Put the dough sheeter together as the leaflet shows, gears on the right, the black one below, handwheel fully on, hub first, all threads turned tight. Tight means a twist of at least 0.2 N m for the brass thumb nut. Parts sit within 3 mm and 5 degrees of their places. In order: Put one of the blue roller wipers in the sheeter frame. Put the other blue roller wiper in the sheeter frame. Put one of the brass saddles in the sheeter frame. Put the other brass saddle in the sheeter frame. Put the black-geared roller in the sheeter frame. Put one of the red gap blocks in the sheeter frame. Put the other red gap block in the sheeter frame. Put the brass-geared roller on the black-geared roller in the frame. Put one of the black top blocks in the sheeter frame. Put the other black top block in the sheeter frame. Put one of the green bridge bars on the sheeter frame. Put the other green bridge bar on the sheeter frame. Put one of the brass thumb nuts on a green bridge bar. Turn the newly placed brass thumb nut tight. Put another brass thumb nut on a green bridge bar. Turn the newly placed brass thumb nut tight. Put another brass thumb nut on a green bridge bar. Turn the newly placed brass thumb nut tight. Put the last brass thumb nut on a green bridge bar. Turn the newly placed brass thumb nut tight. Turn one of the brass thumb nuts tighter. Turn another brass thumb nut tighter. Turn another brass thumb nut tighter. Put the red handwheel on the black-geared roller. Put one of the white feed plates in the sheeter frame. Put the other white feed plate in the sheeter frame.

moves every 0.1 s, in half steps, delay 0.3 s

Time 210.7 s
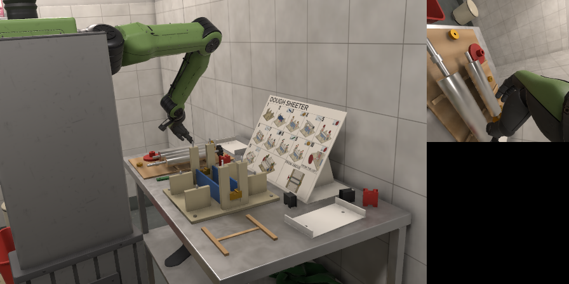C516 R467603622547583531447499585053t514513624i521580625m504581625r488581621e493504557

R505514505486504530500
R505510503486504530500
R506506501485506528500
R506504499483506528500
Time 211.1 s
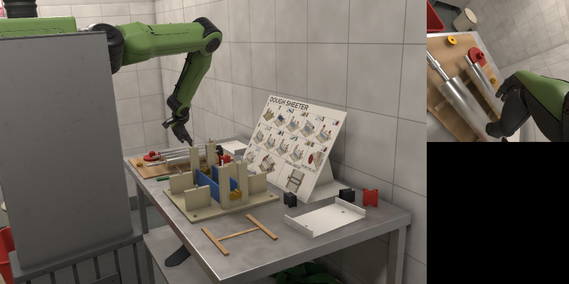C516 R467607623531592522450496586056t515512624i521582625m504582625r488582621e494505556

R507502496483504526500
R509498494483504526500
R509496492485506524500
R507494492488506519500
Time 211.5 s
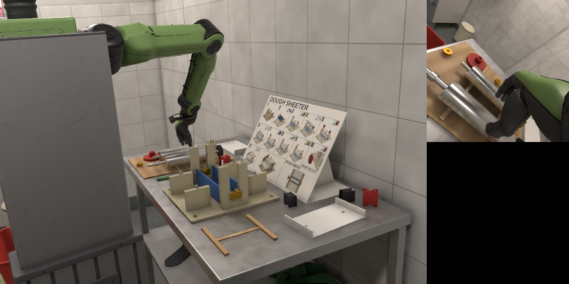C516 R468609623511599510454497589056t515512624i521582625m504582625r488582621e495505555

R507494492490504512500
R505494493494502509500
R503496495497500505500
R501498496
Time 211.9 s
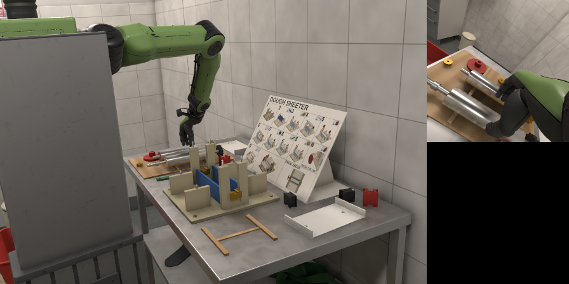C516 R468609622496600500457499590056t515512624i521582625m504582625r488582621e495506554

R499500496500500500500
hold
R502498498
hold
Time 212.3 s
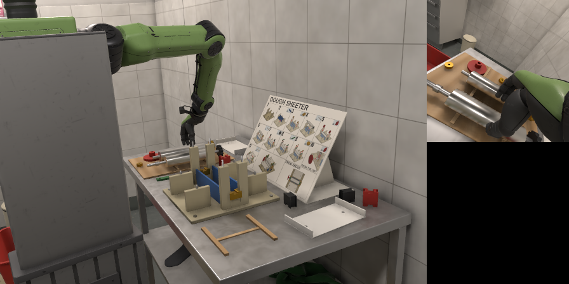C516 R469608621492600496458500591056t515512624i521582625m504582625r488582621e496506554

R502502498
R501514496e498516502
R500532498e498530500
R500546498e498542500
R502550500e498544500
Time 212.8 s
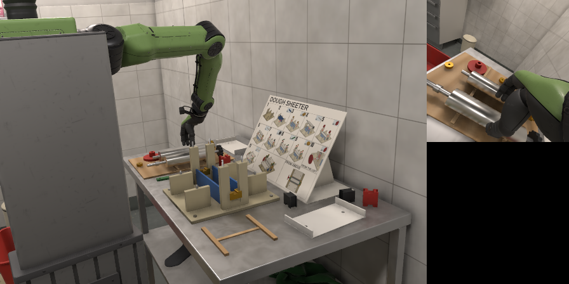C516 R469609621492600496458500591056t515512624i521582625m504582625r488582621e496508554

R502548500e498544500
R500538500e498542502
R500520498e498524502
hold
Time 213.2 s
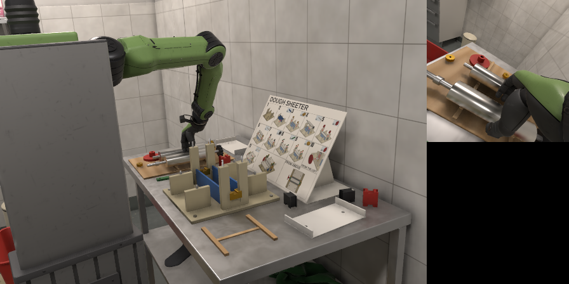C516 R469619621493600496458500591056t515512624i521582625m504582625r488582621e496518554

hold
hold
hold
Rt500502500i500499500m500499500r500499500
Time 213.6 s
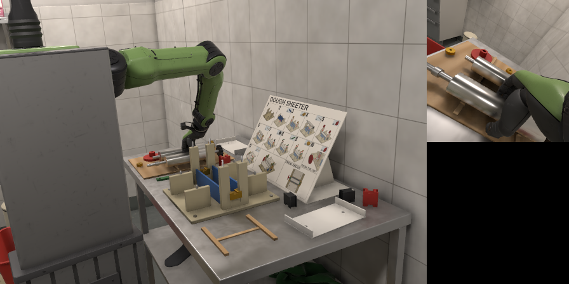C516 R469623622492600496458500591056t515512624i521582625m504582625r488582621e496521554

Rt500506500i500495500m500495500r500495500
hold
Ri500495500m500495500r500495500
Rt500504500i500495500m500495500r500495500
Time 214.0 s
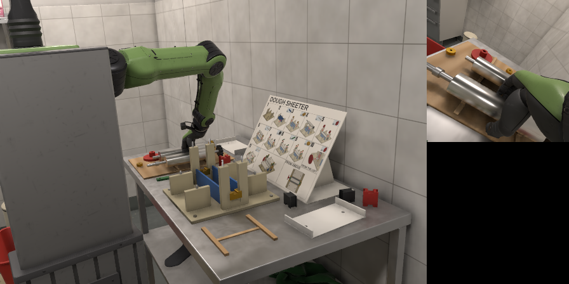C516 R469623621492600496458500591052t515514624i521581625m504581625r488581621e496521554

Rm500495500
Ri500496500m500495500r500496500
Rt500503500i500501500m500498500r500501500
Rm500501500r500501500
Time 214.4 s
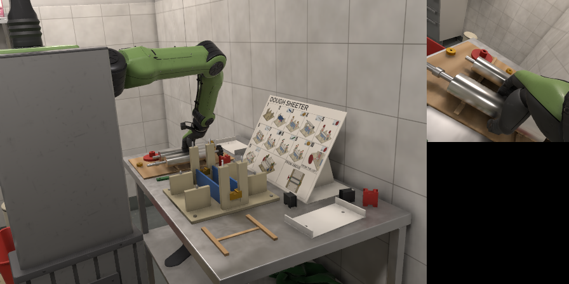C516 R469623621492600496458500591041t515519624i521575625m504575625r488575621e496521554

Rt500499501m500501500
Rt500511498i500492499m500495499r500499500
Rt502525493i500484497m500490497r500497500
Rt503533488i500479495m501488496r500495499
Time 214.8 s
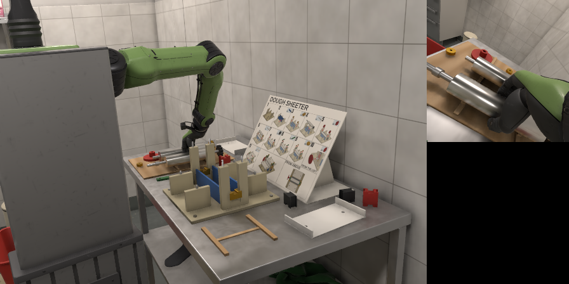C516 R469623621492600496458500591039t515521624i521575625m504574626r488575621e496521554

Rr500495499
Rt503532489i499480495m501487497
R500496498
hold
Rm500488496
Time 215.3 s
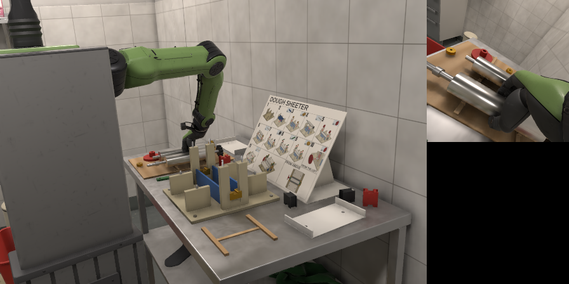C516 R469623621492600496458500591033t516524624i521572625m504572625r488574621e496521554

R502492498
R502480498e498482502
R500466498e498468502
R499460496e498464502
R499466496e498476502
R499482496e498490502
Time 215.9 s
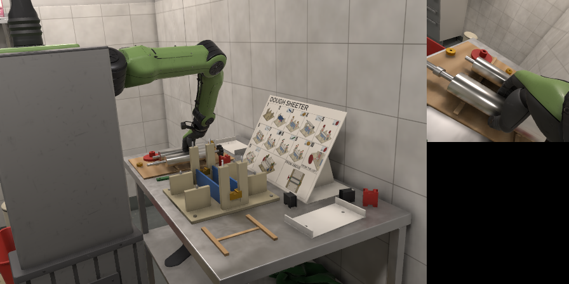C516 R469621622492600496458500591034t516524624i521572625m504572626r488573621e496518554

Re497500503
hold
hold
hold
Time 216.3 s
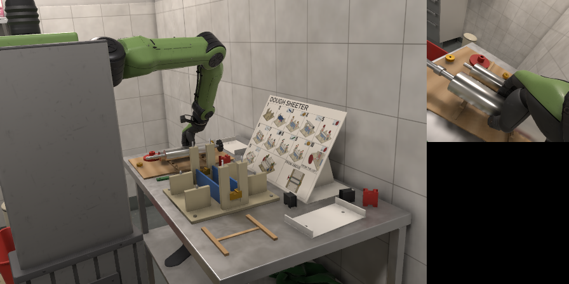C516 R469616621492600496458500591034t516524624i521572625m504572626r488573621e496514554

R500488498
R500480498
R500468498e497474503
R499454496t501533488e497462503
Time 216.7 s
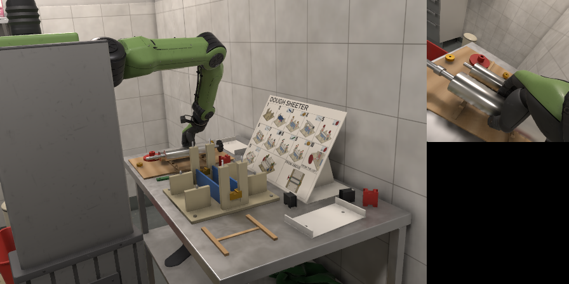C516 R469617621492600496458500591034t516523624i521572625m504572626r488573621e496515554

R499442496e497454503
R499434494e497450505
R501436494e497452505
R502440491e497454503
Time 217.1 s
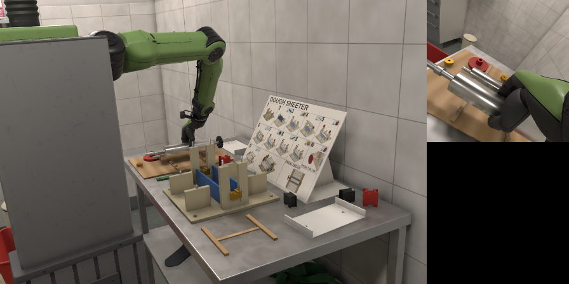C516 R469610622492600496458500591034t516524624i521572625m504572626r488573621e496507554

R502442489e498454502
R500444490e498454502
R500442490e497454503
R502442489e497454503
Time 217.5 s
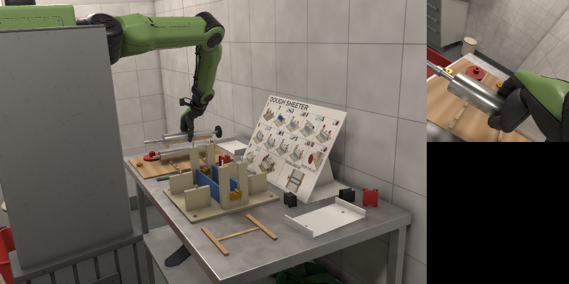C516 R469599622491599496457500590034t516523624i521572625m504572626r488573621e496496554

R502446489e498454502
R502454489e498456502
R500468492e498470500
Re498490502
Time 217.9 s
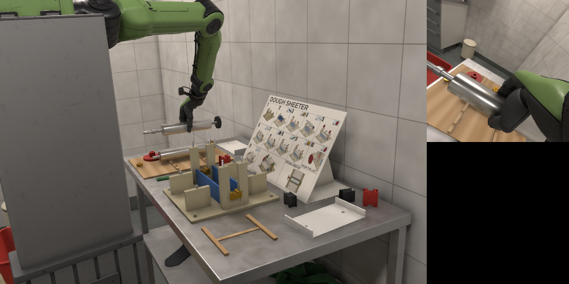C516 R469590622491599496457500590034t516523624i521572625m504572626r488573621e496489554

hold
hold
hold
hold
